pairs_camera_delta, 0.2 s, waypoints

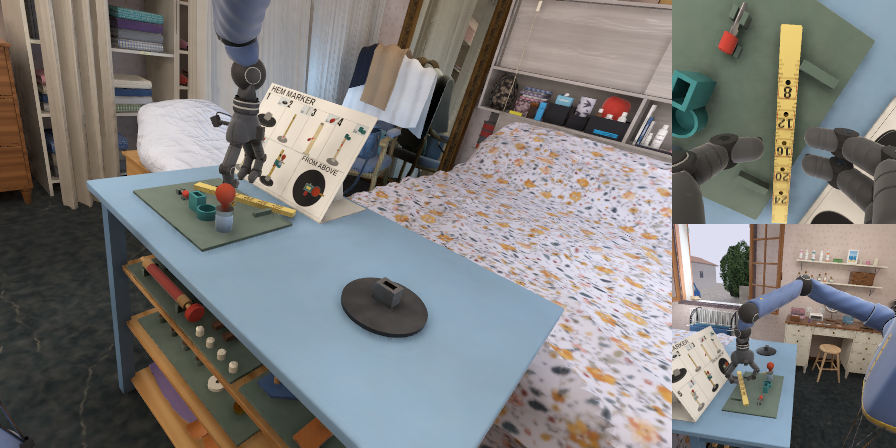R -241 -104 963, -18 88 43, 28 -38 88, 38, tips 0 -31 159, 15 29 160, -15 29 160. Base. Camera 422, 18 -89 -43

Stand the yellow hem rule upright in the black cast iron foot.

position x=+0 y=+12 z=+6 rotation rx=+0.1 ry=-0.1 rz=+0.0 grip=-2 thumb thumb_x=+0 thumb_y=+1 thumb_z=+0 index index_x=+0 index_y=+0 index_z=+0 middle middle_x=+0 middle_y=+0 middle_z=+0
